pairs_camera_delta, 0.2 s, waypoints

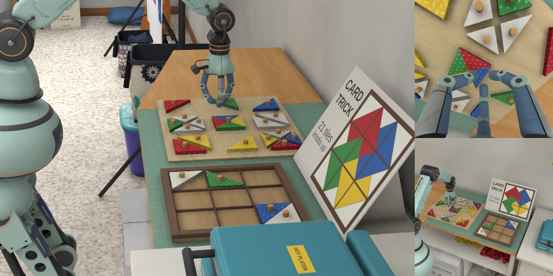R 32 -113 2063, -2 91 41, -15 -41 90, 23, tips 0 -20 147, 17 10 146, -17 9 147. Base. Camera 842, 2 -91 -42

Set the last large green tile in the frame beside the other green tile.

position x=+15 y=-25 z=+54 rotation rx=+0.4 ry=+0.0 rz=-0.2 grip=+1 thumb thumb_x=+0 thumb_y=+0 thumb_z=+0 index index_x=+0 index_y=+0 index_z=+0 middle middle_x=+0 middle_y=+0 middle_z=+0 | base forward=+0 left=+0 turn_left=+0.0
